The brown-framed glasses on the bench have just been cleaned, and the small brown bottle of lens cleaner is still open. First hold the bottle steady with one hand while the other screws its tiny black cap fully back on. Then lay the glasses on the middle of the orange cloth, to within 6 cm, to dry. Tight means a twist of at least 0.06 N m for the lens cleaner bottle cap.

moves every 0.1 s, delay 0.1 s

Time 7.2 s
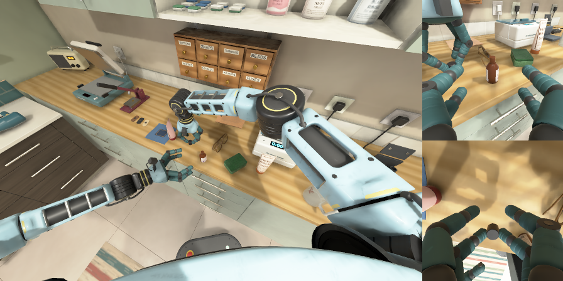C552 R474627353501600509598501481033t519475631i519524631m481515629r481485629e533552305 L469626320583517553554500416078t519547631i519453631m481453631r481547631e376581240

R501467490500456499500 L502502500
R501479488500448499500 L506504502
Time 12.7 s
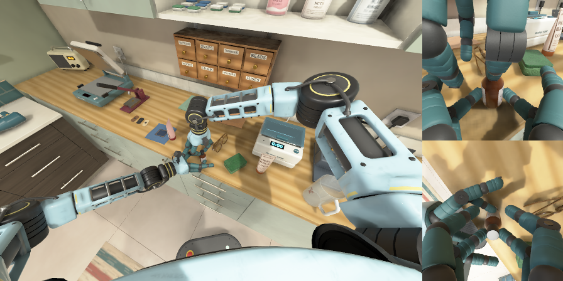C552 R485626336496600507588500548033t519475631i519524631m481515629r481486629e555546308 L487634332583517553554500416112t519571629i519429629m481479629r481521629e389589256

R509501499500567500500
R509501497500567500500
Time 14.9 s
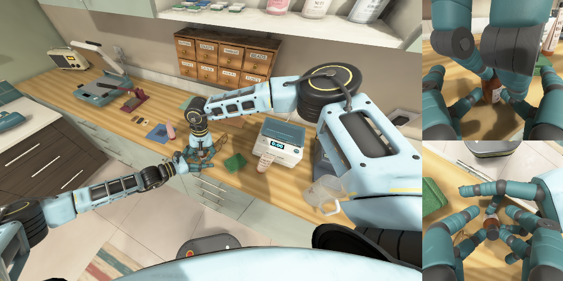C552 R488626327501600492400500495033t519475631i519524631m481515629r481486629e553542307 L487634332583517553553500416112t519571629i519429629m481479630r481518628e389589256

hold
hold
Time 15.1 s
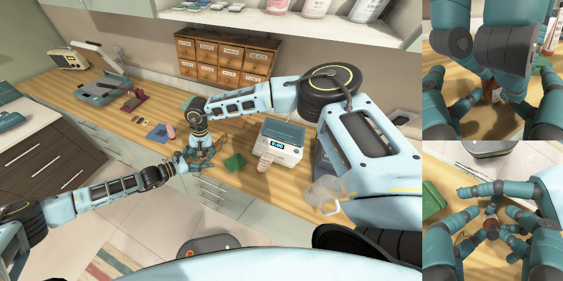C552 R488626327500600492400500497033t519475631i519524631m481515629r481486629e553542307 L487634332583517553554500416112t519571629i519429629m481479630r481518628e389589256

hold
Lm500486500r500513500
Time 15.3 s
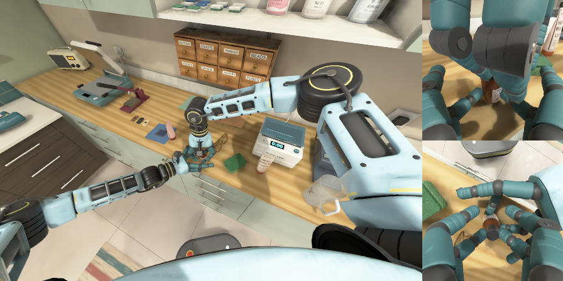C552 R487626327500600492400500498033t519475631i519524631m481515629r481486629e553542307 L487634332583517553554500416112t519571629i519429629m481479630r481518628e389589256

Lm500484501r500514501
Lm500483501r500515501
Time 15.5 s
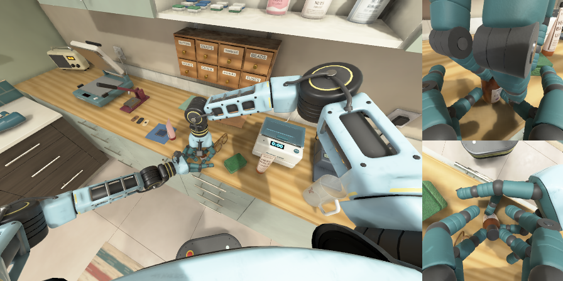C552 R487626327500600492400500498033t519475631i519524631m481515629r481486629e553542307 L487634332583517553554500416112t519571629i519429629m481475630r481521628e389589256

Lm500484500r500517501
R500500499 Lm500493500r500512501
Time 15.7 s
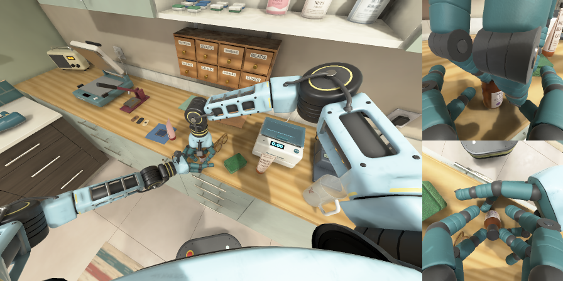C552 R487626327500600492400500497033t519475631i519524631m481515629r481486629e553542307 L487634332583517553554500416112t519571629i519429629m481465631r481531629e389589256

Lm500498500r500507501
Lm500502500r500501501
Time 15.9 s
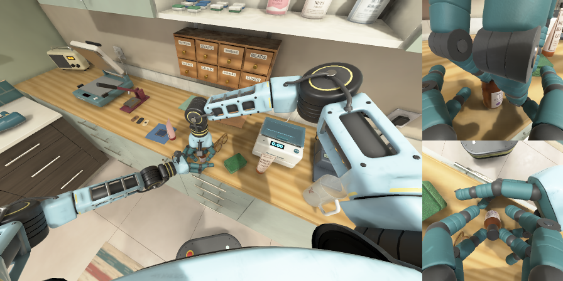C552 R487626327500600492400500497033t519475631i519524631m481515629r481486629e553542307 L487634332583517553554500416112t519571629i519429629m481459631r481539630e389589256

hold
Lr500499501
hold
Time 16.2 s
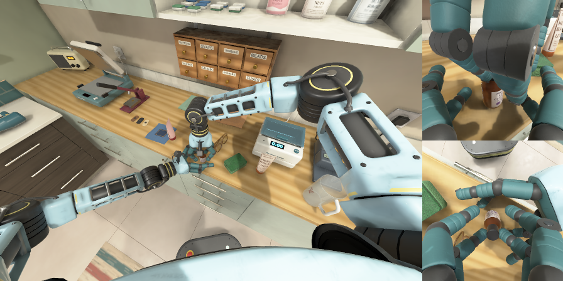C552 R488626327500600491400500497033t519475631i519524631m481515629r481486629e554542307 L487634332583517553554500416112t519571629i519429629m481461631r481539630e389589256

hold
R500500498500492499500
R502500499500483499500 L500500498
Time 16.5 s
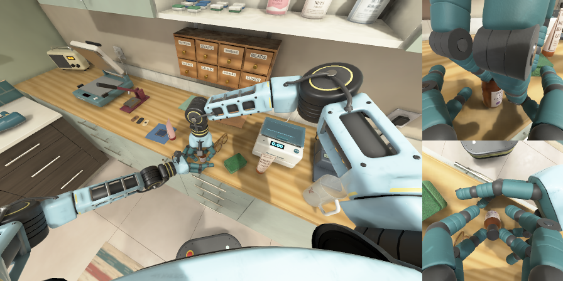C552 R488626327500600492400500497033t519475631i519524631m481515629r481486629e554542307 L487634332583517553554500416112t519571629i519429629m481461631r481539631e389589256

R503500499500471500500 L501500499
R505500500500463500500 L501499499
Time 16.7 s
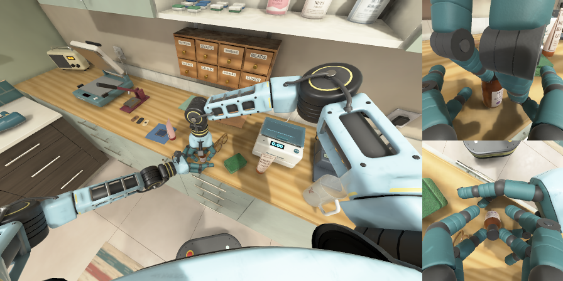C552 R488626327501600491400500491033t519475631i519524631m481515629r481486629e553542307 L487634332583517553554500416112t519571629i519429629m481461631r481539631e389589256

R505500500500459500500
R505500501500459500500 L500499499
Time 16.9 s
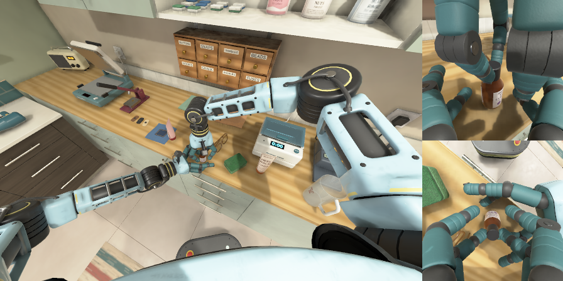C552 R489626327502600492404500473033t519475631i519524631m481515629r481486629e554543307 L487634332583517553554500416112t519571629i519429629m481461631r481539631e389589256

R504500501500465500500
R503500501500473499500 L500500499
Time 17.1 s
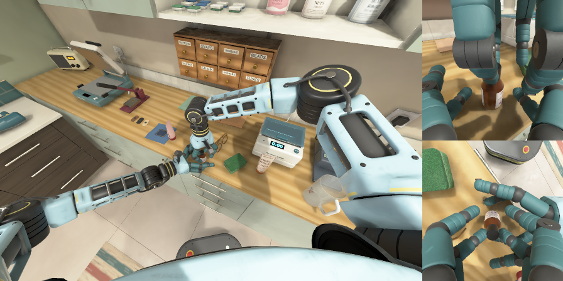C552 R490626328504600492412500452033t519475631i519524631m481515629r481486629e554543307 L487633332583517553554500416112t519571629i519429629m481461631r481539631e389589256

R501501500501483499500
Re500501500
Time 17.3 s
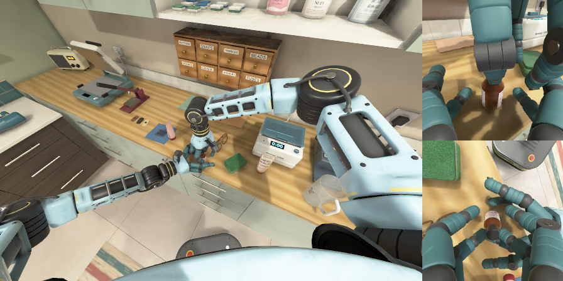C552 R490626328505600493422500437033t519475631i519524631m481515629r481486629e554544307 L488633332583517553554500416112t519571629i519429629m481461631r481539631e389589256

hold
R499500498500499500500
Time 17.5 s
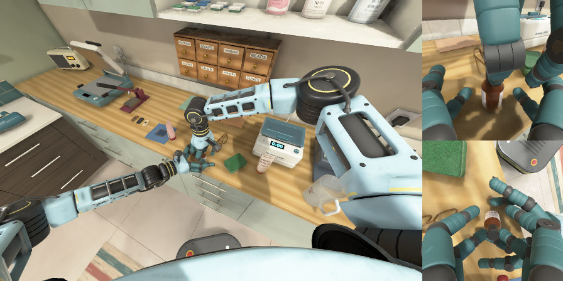C552 R491626329506600494426500432033t519475631i519524631m481515629r481486629e554543307 L488633332583517553554500416112t519571629i519429629m481461631r481539631e389589256

hold
hold
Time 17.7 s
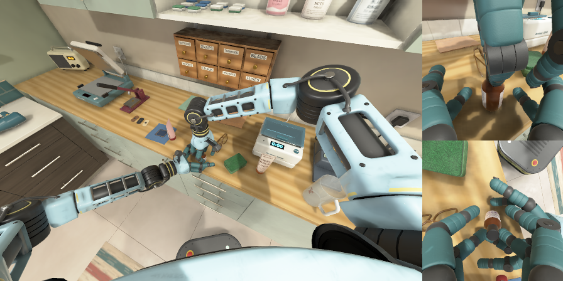C552 R491626328506600494427501432033t519475631i519524631m481515629r481486629e553543307 L488634332583517553554500416112t519571629i519429629m481461631r481539631e389589256

Lm500508501r500493500
Lm500512502r500488501
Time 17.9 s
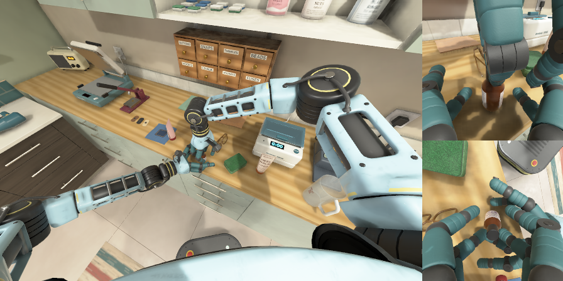C552 R491626328506600494427500432033t519475631i519524631m481515629r481486629e553543307 L488634332583517553554500416112t519571629i519429629m481461631r481538631e389589256

Lm500519497r500481497
Lm500519497r500481497
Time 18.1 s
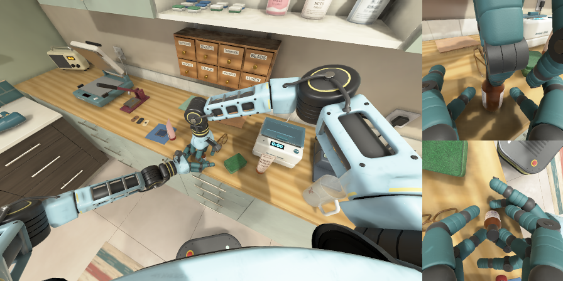C552 R491626328506600494427500432033t519475631i519524631m481515629r481486629e553543307 L488634332583517553554500416112t519571629i519429629m481469632r481531631e389589256

Lm500518495r500482495
Lm500518494r500482494
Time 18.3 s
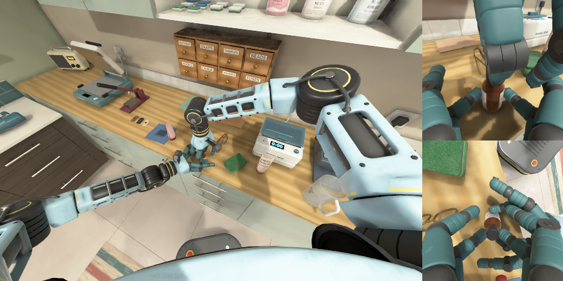C552 R491626328506600494427500432033t519475631i519524631m481515629r481486629e553543307 L488634332583517553554500416112t519571629i519429629m481478630r481522630e389589256

Lm500517494
Lr500483494
Lm500517494
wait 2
R499500498500508500500
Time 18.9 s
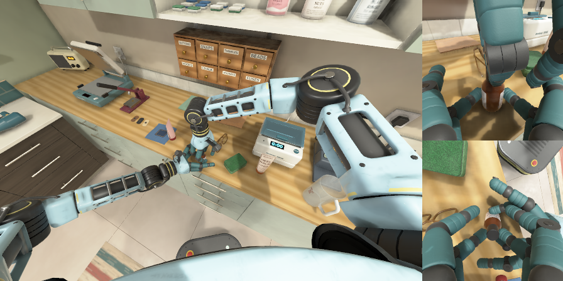C552 R490626328506600494427500432033t519475631i519524631m481515629r481486629e553543307 L488634332583517553554500416112t519571629i519429629m481479630r481521630e389589256

R498501497500517500500
R496501496500526500500
